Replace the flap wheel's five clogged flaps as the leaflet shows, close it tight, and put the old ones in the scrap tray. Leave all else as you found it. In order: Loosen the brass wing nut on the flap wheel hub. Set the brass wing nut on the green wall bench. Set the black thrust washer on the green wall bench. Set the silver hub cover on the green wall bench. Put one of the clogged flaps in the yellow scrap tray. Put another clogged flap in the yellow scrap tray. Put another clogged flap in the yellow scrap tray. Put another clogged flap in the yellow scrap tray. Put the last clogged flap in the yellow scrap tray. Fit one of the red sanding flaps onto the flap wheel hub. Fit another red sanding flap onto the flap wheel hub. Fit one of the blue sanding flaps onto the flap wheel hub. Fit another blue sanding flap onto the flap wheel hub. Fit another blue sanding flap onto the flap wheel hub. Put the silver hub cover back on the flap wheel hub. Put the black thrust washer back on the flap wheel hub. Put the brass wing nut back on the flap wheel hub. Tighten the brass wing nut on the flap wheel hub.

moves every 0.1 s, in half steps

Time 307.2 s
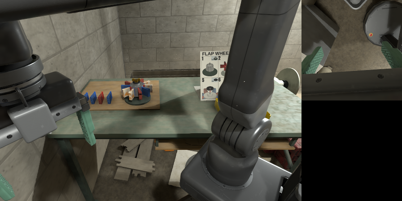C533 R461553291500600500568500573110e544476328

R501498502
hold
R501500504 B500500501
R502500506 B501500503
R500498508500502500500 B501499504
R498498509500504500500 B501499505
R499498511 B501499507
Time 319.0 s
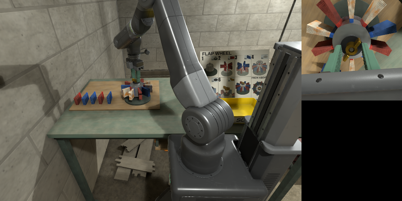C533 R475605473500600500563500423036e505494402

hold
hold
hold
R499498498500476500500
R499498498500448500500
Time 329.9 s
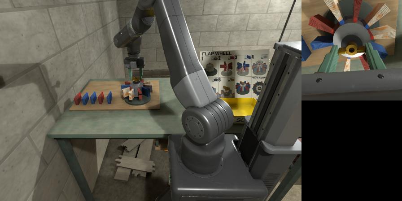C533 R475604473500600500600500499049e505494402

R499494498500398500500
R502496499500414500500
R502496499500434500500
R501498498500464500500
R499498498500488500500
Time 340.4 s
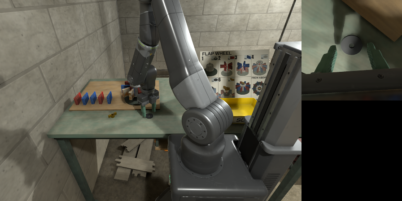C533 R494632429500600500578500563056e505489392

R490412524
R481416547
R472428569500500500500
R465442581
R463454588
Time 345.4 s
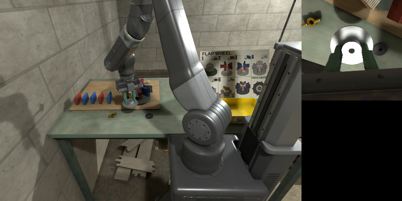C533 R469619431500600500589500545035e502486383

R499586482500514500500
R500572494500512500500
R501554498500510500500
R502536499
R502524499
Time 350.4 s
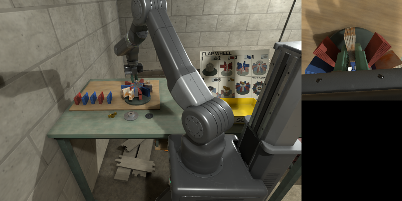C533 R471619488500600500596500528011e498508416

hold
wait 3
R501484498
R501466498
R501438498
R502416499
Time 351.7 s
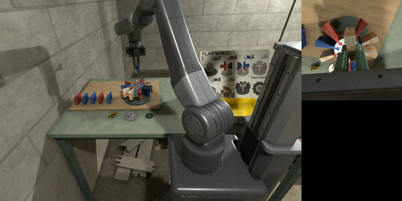C533 R478591486500600500596500528011e507496406

R598504465500504500500
R606512463
R608514462499504498500
R606516463499506498500
R606516463500506500500
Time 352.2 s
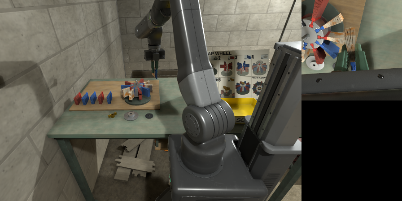C533 R506595476500600500597500524011e520488399

R606514463500504500500
R606514463499506498500
R606514463499506498500
R606516463500506500500
R605514461500506500500
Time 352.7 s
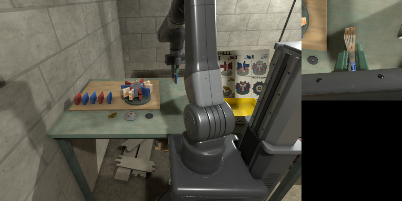C533 R535600467499600500598501519011e532484394

R604516463499506498500
R604516463499508498500
R604516463499508498500
R606514463501506498500
R606514463499506498500
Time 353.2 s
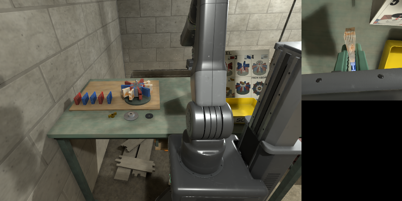C533 R560604459500600500599500513011e542482392

R604514463499508498500
R604516463499508498500
R604516463499506498500
R604516463500506500500
R604514463500506500500
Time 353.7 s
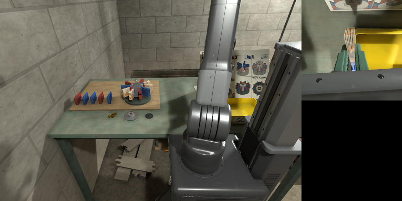C533 R591608448499600500600501506011e555483393

R604514463499506498500
R604516465499506498500
R604516465
R604516463499504498500
R598514465501504498500
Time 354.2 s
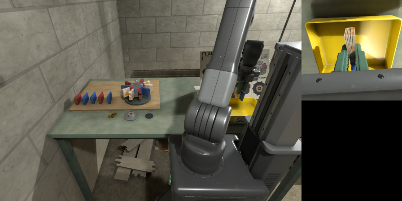C533 R619613439499600500600501502011e570487395

R585512471501504498500
R568508476499504498500
R547506484
R530504489
R515500494
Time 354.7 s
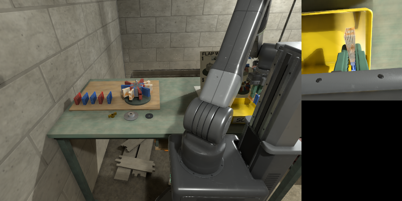C533 R634615434500600500600500500011e580491395

R505498496
hold
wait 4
R496498499
hold
hold
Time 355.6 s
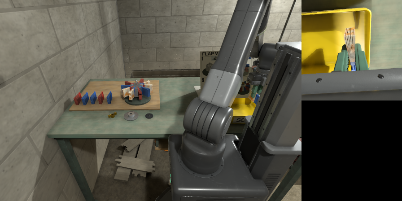C533 R634615434500600500600500500011e580491395

hold
R498514499
R498532499
R498552499500502500500
R498562499
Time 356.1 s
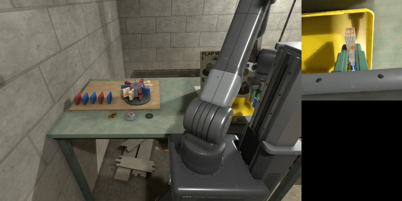C533 R634623434500600500600500499011e582494399

R498554499
R498536499
R498520499
R499512498500500500514
R499504498
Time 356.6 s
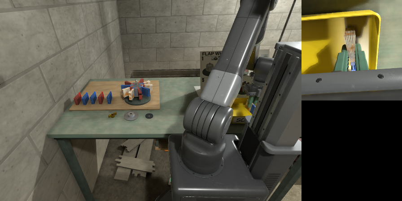C533 R634631434500600500600500499011e586499403

hold
hold
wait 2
R498484499
R498466499
R498442499
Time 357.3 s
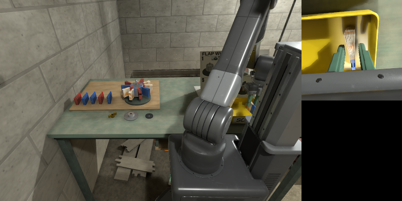C533 R634628434500600500600500499025e585497402

R496424499502498499500
R476424503500494500500
R451440510500490500500
R423466521500486500500
R401486525500482500500
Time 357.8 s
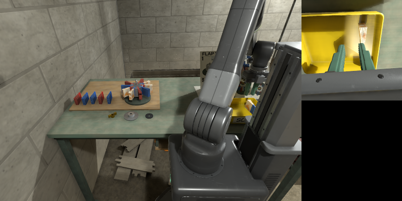C533 R624612437500600500600500506025e573488394

R391496528500478500500
R391496528500474500500
R391496526500470500500
R389498526501468502500
R389498528501466502500
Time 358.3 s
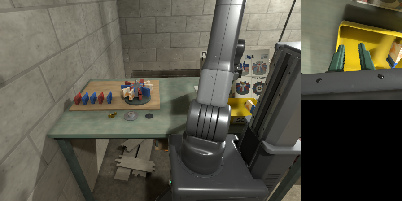C533 R595612444500600500595500530025e558484394

R392496529501464502500
R389496528500460500500
R389498528500460500500
R389498528501460502500
R391498528501460502500
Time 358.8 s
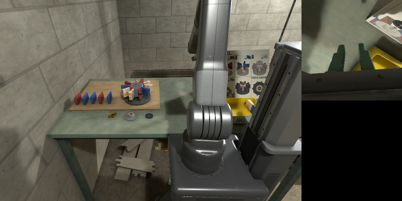C533 R567611452501600500579500562025e545483394

R391496528501460502500
R390496530501460502500
R390498530501460502500
R390498530501460502500
R392498529501462502500
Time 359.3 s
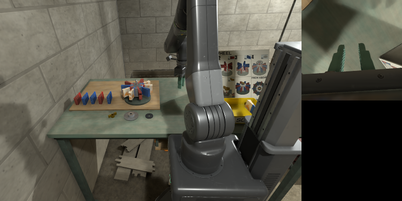C533 R538611460500600500551500586025e533485397

R391498528500462500500
R391498528500464500500
R390496530501466502500
R392496529501470502500
R397498526501472502500
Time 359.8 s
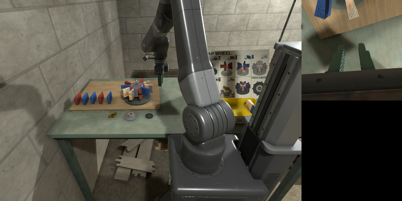C533 R511610467501600500524500597025e520489401

R411498522501476502500
R428498519501480502500
R450498513501484502500
R471498506500488500500
R486498502
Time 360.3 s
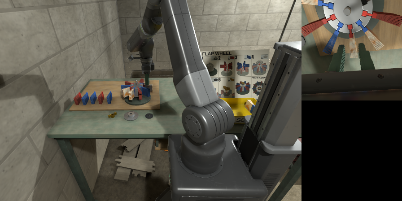C533 R491610473500600500504500600025e511493404

R494498500501498502500
hold
hold
hold
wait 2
R504498499
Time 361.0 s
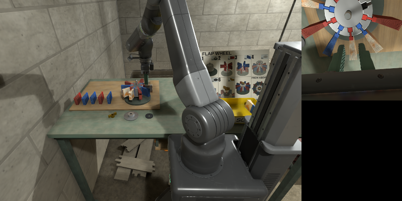C533 R490610473500600500503500600025e511493404

hold
hold
hold
R501514498
R501530498
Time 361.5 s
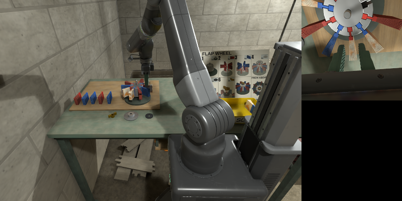C533 R491612473500600500503500600025e511493404

R501536498
R501532498
R501524496
R499514498
R499506498
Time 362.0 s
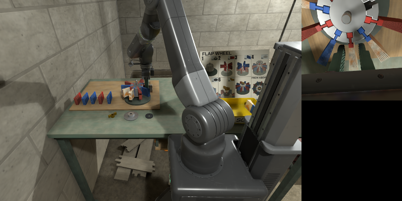C533 R491619473500600500503500600025e509496408

hold
hold
R501498498502500499475
hold
hold
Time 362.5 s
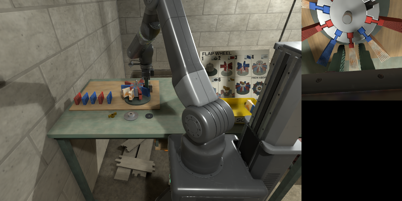C533 R491619473500600500503500600023e509496407

hold
hold
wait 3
R500486500
R500468500
R499438498
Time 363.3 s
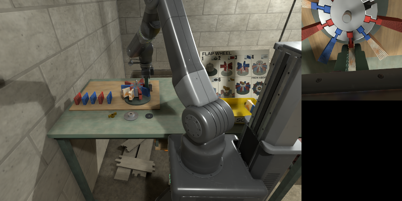C533 R491616473500600500503500600011e510495406

R501414498
R503408497
R511418495
R542446486498504501500
R574474476498512501500
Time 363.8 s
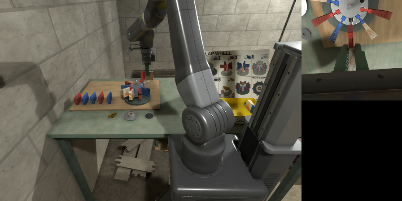C533 R495596472500600500504500600011e517487396

R597498469500518500500
R606510469499522498500
R608516469499528498500
R606516469499532498500
R607516467499534498500
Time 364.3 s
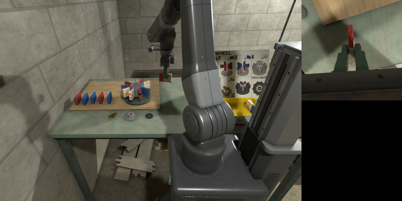C533 R522598464500600500526500596011e528483391

R607516467502536499500
R607516467502540499500
R607516467499540498500
R605516467499540498500
R605516467499540498500
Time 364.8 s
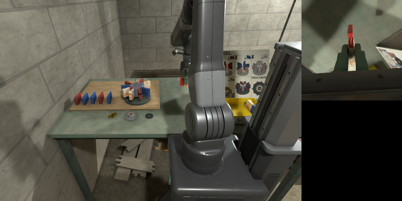C533 R550603456500600500558500581011e539481389

R605516467499540498500
R607516467499540498500
R608516469499540498500
R606516469500540500500
R606518469500540500500
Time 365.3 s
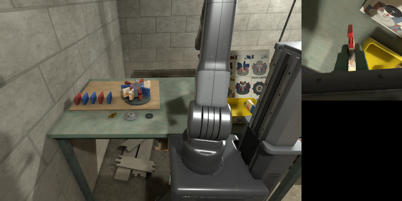C533 R579607447499600500584501554011e550482390

R606516469499540498500
R606516469499538498500
R605516467499538498500
R605516467499536498500
R602514470499534498500
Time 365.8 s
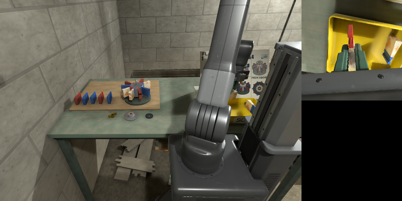C533 R607612439499600500598501522011e565485393

R590514474499530498500
R573510479499524498500
R548506486499518498500
R528504490499514498500
R513502494
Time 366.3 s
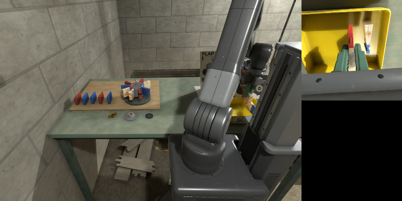C533 R624615434500600500600500502011e575489394

R505500496
R499498498500502500500
hold
hold
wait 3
R496498499
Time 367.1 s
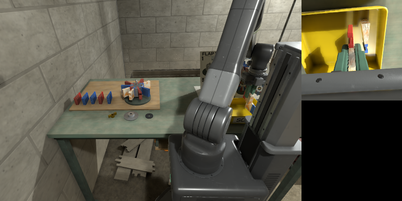C533 R625615434500600500600500499011e575489395

hold
hold
hold
R499514498
R499534498
R498552499
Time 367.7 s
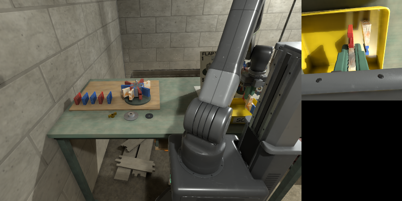C533 R625619434500600500600500499011e576491397

R498560499502500499500
R498552499
R499536498
R498520499
R498512499500500500514
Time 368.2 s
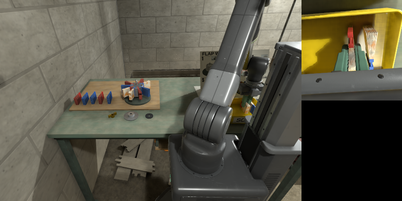C533 R625630434500600500600500499011e581496403

hold
hold
hold
hold
hold
R499484498
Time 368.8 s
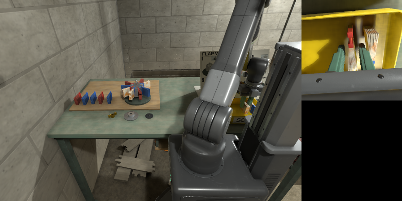C533 R625631434500600500600500499025e582497403

R499466498
R498442499
R490426501
R460434512500502500500
R428454523500506500500
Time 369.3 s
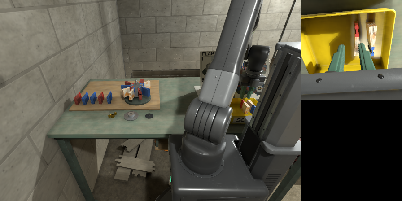C533 R620616436500600500600500498025e574489396

R403476532500510500500
R394490535500514500500
R390496536500516500500
R390494536500518500500
R387494535501520502500
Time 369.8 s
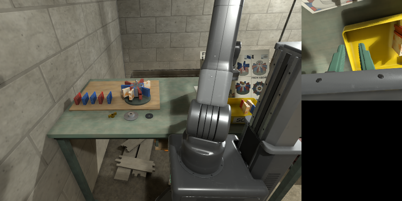C533 R592613446501600500599499484025e558485395

R388496537501522502500
R390496536501524502500
R388496537501524502500
R388494537501526502500
R388494539500528500500
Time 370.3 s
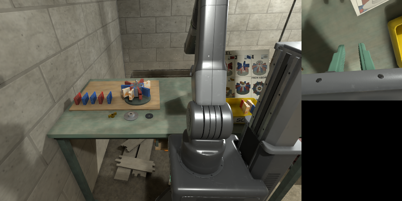C533 R562612456500600500592499462025e545484397

R390496538500528500500
R388496537502526501500
R388496537502526501500
R388496537501528502500
R390496538501528502500
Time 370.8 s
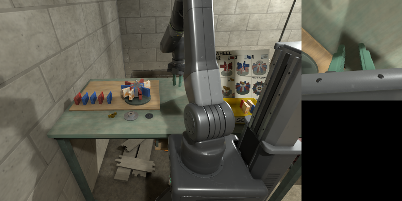C533 R533611466501600500580499440025e532486400

R390496538501526502500
R390496538501524502500
R388494539501522502500
R390494538501520502500
R394496535501520502500
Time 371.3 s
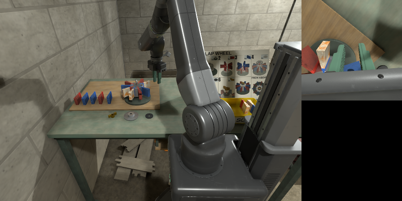C533 R504610477500600500566500425025e518492405

R407496531501518502500
R424496524500514500500
R449498517500510500500
R469498509501508502500
R487498504
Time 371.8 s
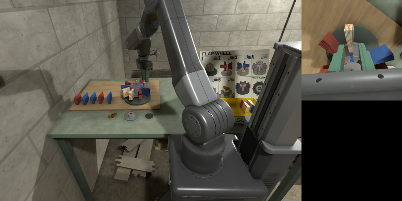C533 R488610482500600500557500418025e509497409

R494498502
R498498499
R499498498
hold
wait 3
R503498497
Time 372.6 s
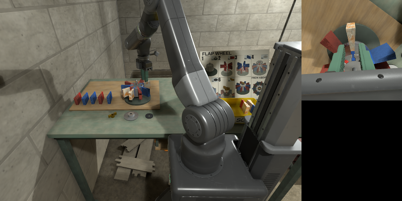C533 R488610482500600500557500418025e509497409

hold
R504498499
hold
hold
R499514498
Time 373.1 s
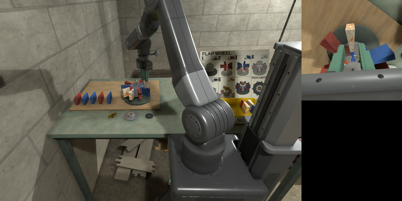C533 R488610482500600500557500418025e509497409

R499528498
R501536498
R501532498
R501522498
R501514498
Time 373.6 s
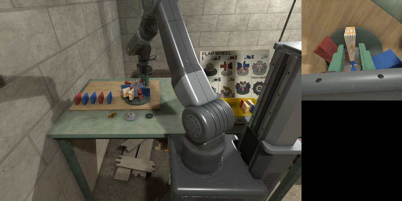C533 R488618482500600500557500418025e508500413

hold
hold
R499498498502502499475
hold
R501498498500500500500
